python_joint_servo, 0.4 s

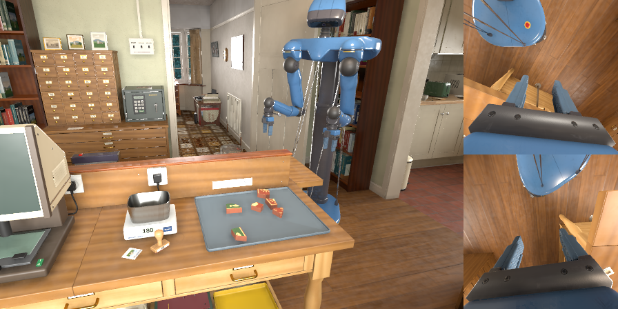R joints 11 -25 137 0 -113 12, 267 -252 95, 0 0 -100, 39 92 0, 73. L joints 10 -25 137 0 -112 -21, 268 248 95, 1 0 -100, 18 98 0, 50. Torso joints 691. Base. Camera 1850 1032 642, -65 -68 -34, -73 69 0
right.servo_j([0.192, -0.428, 2.395, 0.000, -1.965, 0.203])
right.gripper.move(0.073)
left.servo_j([0.175, -0.428, 2.394, 0.001, -1.961, -0.360])
left.gripper.move(0.050)
torso.move(0.691)
base.move(0.000, 0.000, 0.000)

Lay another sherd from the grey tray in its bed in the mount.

right.servo_j([0.183, -0.427, 2.395, -0.003, -1.966, 0.211])
left.servo_j([0.183, -0.426, 2.391, 0.003, -1.962, -0.366])
base.move(0.035, 0.070, 0.002)
